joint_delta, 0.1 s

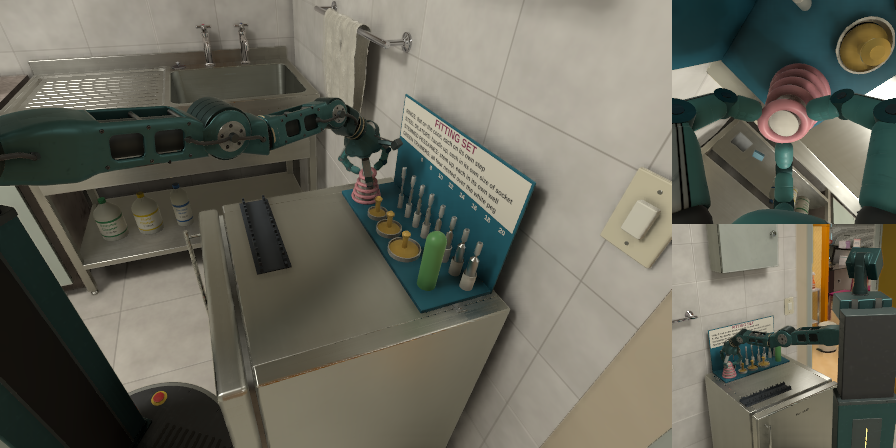R joints -59 71 18 -14 -34 -160, 473 613 80, 16 24 -96, -66 -70 -29, 44, tips 0 -31 136, 27 15 137, -26 15 136. Torso joints 613. Base. Camera 600 -256 588, -19 77 -61, 97 25 2

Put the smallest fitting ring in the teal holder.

R500513470493516508485t500502499i498498499m501499500 B500500500
